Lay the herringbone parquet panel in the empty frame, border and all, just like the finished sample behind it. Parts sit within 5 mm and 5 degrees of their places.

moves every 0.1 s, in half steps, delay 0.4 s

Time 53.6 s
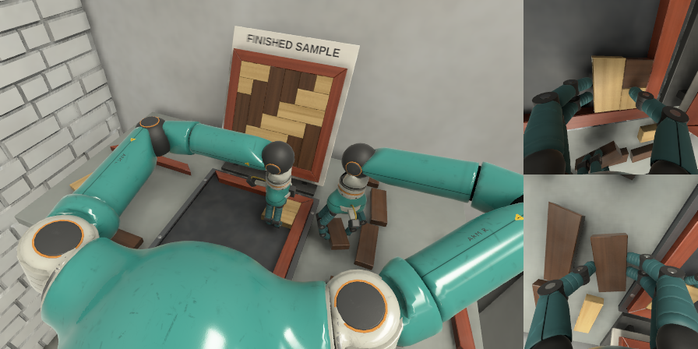C542 R553661376500600500400500494039t500472645i512528646m488528647e610588329 L516663397509597523533476591052t500535645i512466647m488466647e439610401

R438470534500512500500e460476561 L372498501485546511500
R411480548500518500500e441480586 L369500501485548511500
R393492557500524500500e424486601 L369500501487550513500
R385500561500526500500e411490601 L368502502490550512500
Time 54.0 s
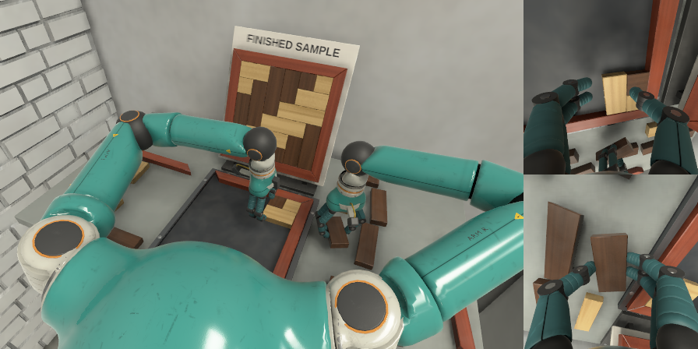C542 R552660376500600500400500496039t500472645i512528646m488528647e609587330 L503657396509598516548481586053t500536645i512466647m488466647e426607403

R385498563502526501500e401492592 L369498501494548511500
R384500562502526501500i500489498e396498582 L369500498495548506500
R388500560502524501500e396500569 L369500498497550503500e380478419
R403508552500520500500e404508556 L368502500499550502500e385470400
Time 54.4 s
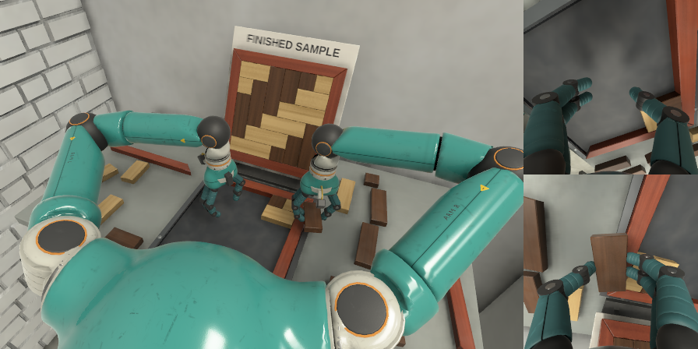C542 R531655388500600499401500511039t500472645i512528646m488528647e592583353 L472657396504600503579495561053t500536645i512466647m488465647e393608397

R422512541502516501500e423510540 L371498499500550500500
R451518524502512501500 L370500497500550500500
R477518512t500513496 L369500498500550500500
R492510506 L369500498500548500500
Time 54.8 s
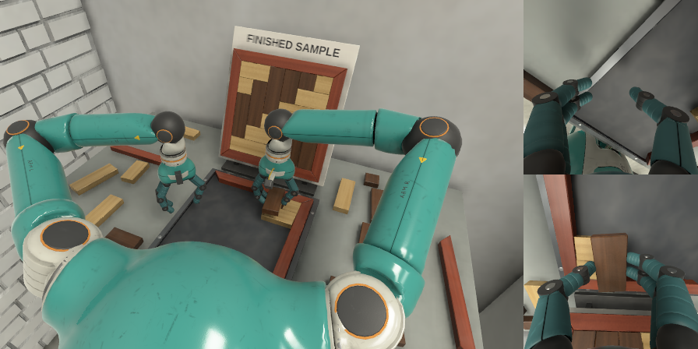C542 R509656399500600499404500527039t500472645i512528646m488528647e574583366 L447657395500600499594500533053t500536645i512466647m488465647e373605385

Rm500489497 L375500500500548500500
L389502499500542500500
L412506500500534500500
L442512501500522500500
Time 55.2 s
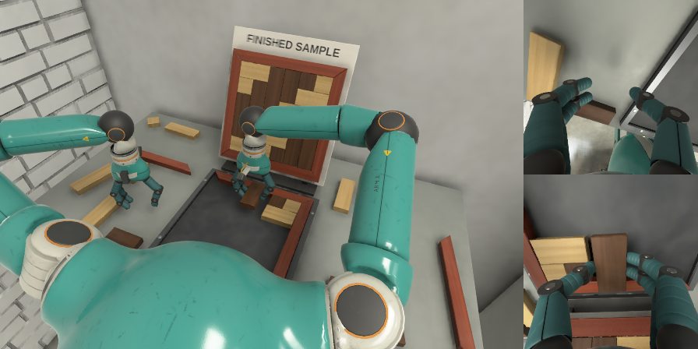C542 R498659405500600499407500536040t500472645i512528647m488528647e562585372 L418657395500600500600500497053t500536645i512466647m488465647e354596359

L470516501500512503500
L489510501
L498504499500502500500
hold
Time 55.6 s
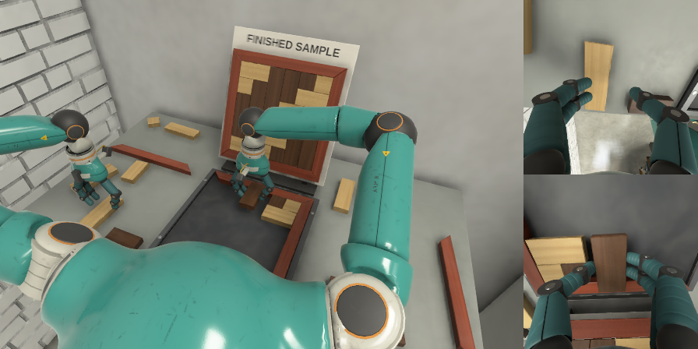C542 R497659406500600500407500536040t500471645i512528647m488528647e562585372 L395657394500600500595500468053t500536645i512466647m488465647e349585337

L500500500
hold
hold
hold
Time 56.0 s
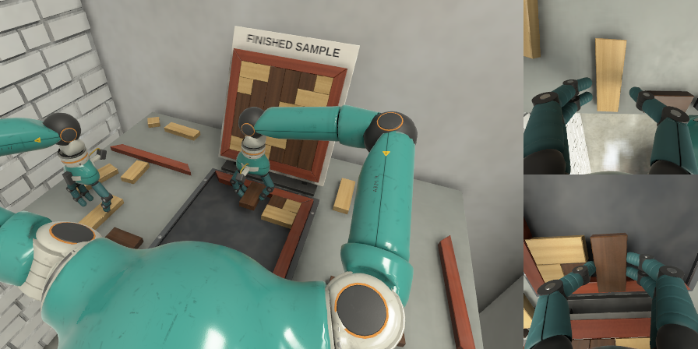C542 R497659406500600500407500536040t500471645i512528647m488528647e562585372 L391660394499600500593500462053t500536645i512466647m488465647e350584336

R500504500500502500500 L497508503
R501510498 L496516505
R500520500 L496528505
R502526501 L497536503
R500528503 L500532503
R502524504499500502500 L500522500
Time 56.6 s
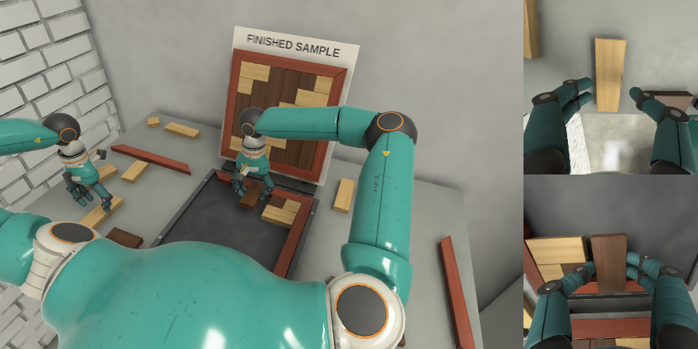C542 R497660406500600500407500536040t500471645i512528647m488528647e562585372 L390660395500600500593500462053t500536645i512466647m488465647e350584336

R503518505
R503512505
L500500500
hold
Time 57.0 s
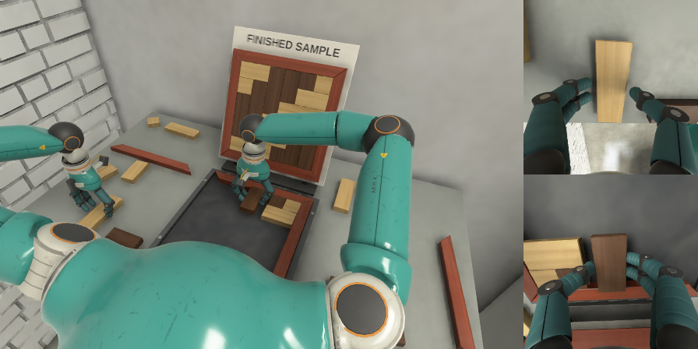C542 R498665406500600500407500537040t500471645i512528647m488528647e562588373 L390667396500600499593500462053t500536645i512466647m488465647e349585338

hold
R500498500500500497500t500507498i500495499m500494499 L500502500t500495500i500505500m500505500
R500496500498500496500t500500501i500499500m500499500
R497492500495500488500t500499500i500502500m500502500 Li500505500m500505500
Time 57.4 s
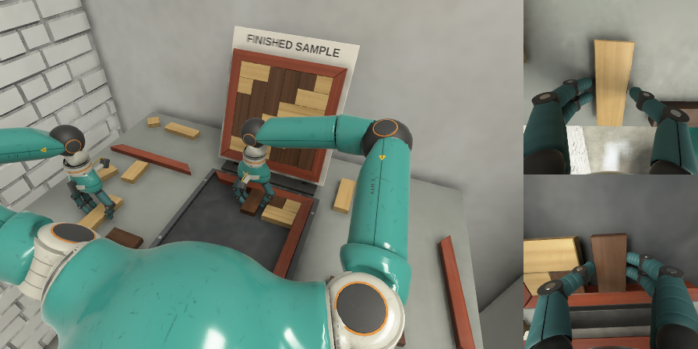C542 R498667407499600499407499537040t500471645i512528647m488528647e562590374 L390668396500600500593500462053t500536645i512466647m488465647e349586339

R496490502492500478500t500498500i500503500m500503500 Lt500495500i500505500m500505500
R495488503492500472500t500498499i500504500m500504500 Lt500495500i500505500m500505500
R496488502492500472500e435488509 L500500500t500495499i500504499m500504499
R505492497493500481500t500498500 L500494500t500487496i500510497m500509497e497506497
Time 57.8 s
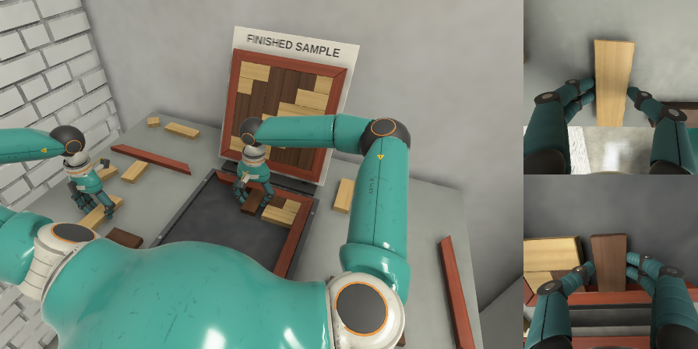C542 R498667407502600498407502537042t500470646i512528647m488528647e562590374 L390668396500600500593500462046t500532645i512469647m488469647e349586339

R515496494 L500488500t500479493i500516495m500515495
R522504492500500497500 L502476501t500481494i500514496m500513496
R522504492 L500468500i500514497m500514497
R519504493 L500470500
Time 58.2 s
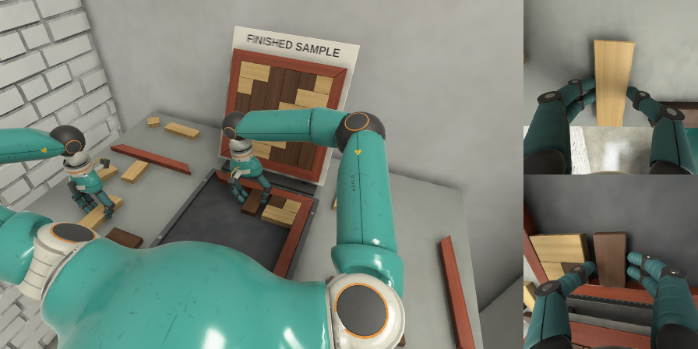C542 R498664407521597491409523536048t500467645i512532647m488532647e548588376 L390668395500600500593500462041t500530645i512472647m488472647e349586339

R515502494 L500478500t500483495m500513497
R511502496 L500488500i500513497
Lt500484496m500512497
Li500512497
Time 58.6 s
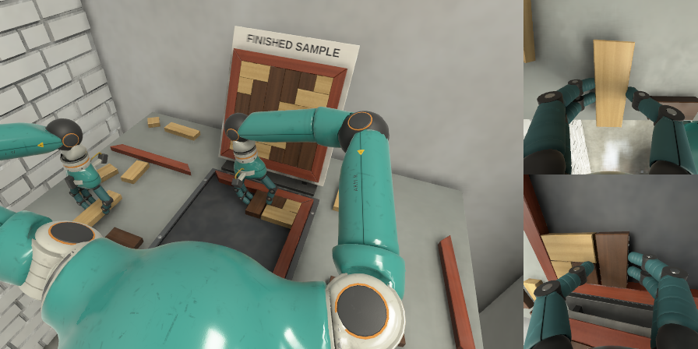C542 R502665405523597491410524536049t500467645i512532647m488532647e551587376 L390663395500600500593500462039t500529645i512473646m488473646e349586337

Lt500485496
R500500500t500498500i500500499m500500499 L502498501500498500500m500511497
R496494502 L506492499t500486496
R495486503t500498500 L514484499500494500500i500511497
R509470502500500503500 L538474495500484500500
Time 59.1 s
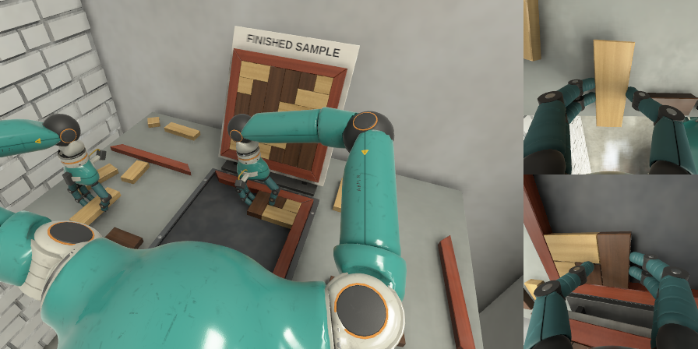C542 R504665405522597492410524536050t500467645i512534647m488534647e553587375 L390661395500600500593500462039t500529645i512473647m488473646e349585336

R530460501502498504500i500501500 L566470492500474500500
R568468502504498508500i500501501m500501501e571474471 L594478490499462502500
R602484502504496511500e603484458 L614492488499454502500
R628494502504496514500e623500446 L622498487499450502500
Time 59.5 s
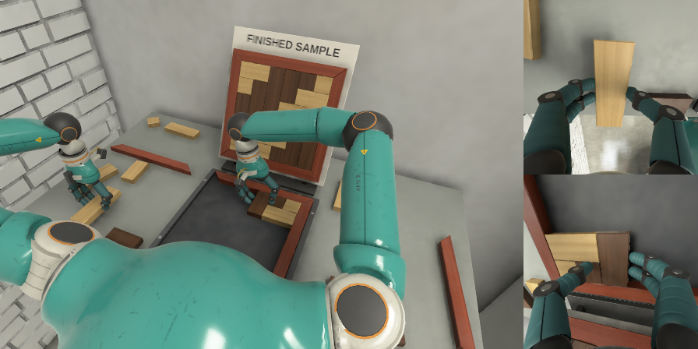C542 R503664405522597491410524536052t500465645i512534646m488534646e553587375 L391659395500600500594500465039t500529645i512473647m488473646e349585337

R639498501504496517500e626508433 L624500486500448500500
R646498502506494518500e624508416 L625498487500448500500
R645502501506494515500 L624500486500448500500
R645500503504496511500 L622500487500448500500e602534613
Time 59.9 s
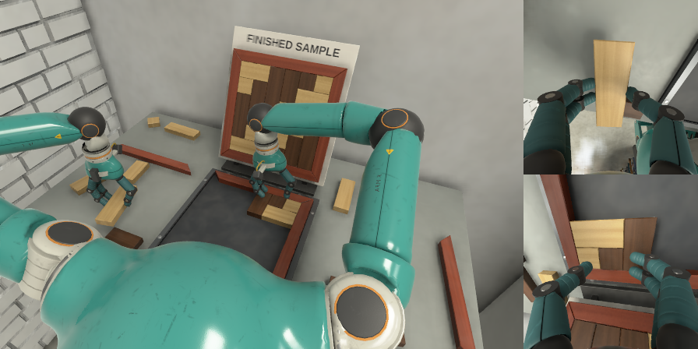C542 R516657406517598494408518534053t500465645i512535647m488535647e567582369 L410655393500600499599500490039t500529645i512473647m488473646e351591350

R645500503504496508500 L624500486500448500500e612522600
R644500502502494504500 L624500486500448500500e620514587
R639500501 L626500485500448500500e629508573
R621504501500496500500 L624498486500448500500
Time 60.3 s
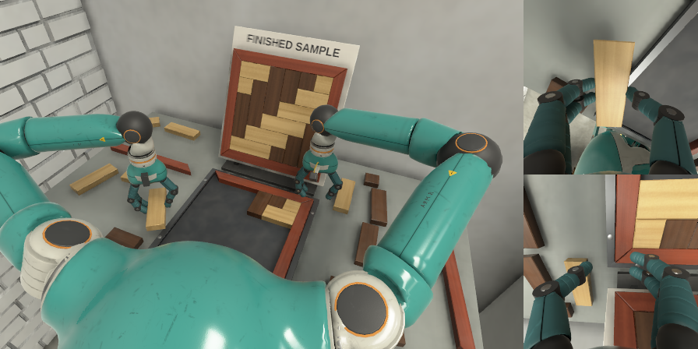C542 R546657406505600499405505531053t500465645i512535647m488535647e593585353 L437655391500600499596500527039t500529645i512473647m488473646e364603376

R598510501 L625498487500448500500
R562516500 L624500486498450499500
R531514500501498498500 L621502486501452498500
R510510500 L604508487501456498500
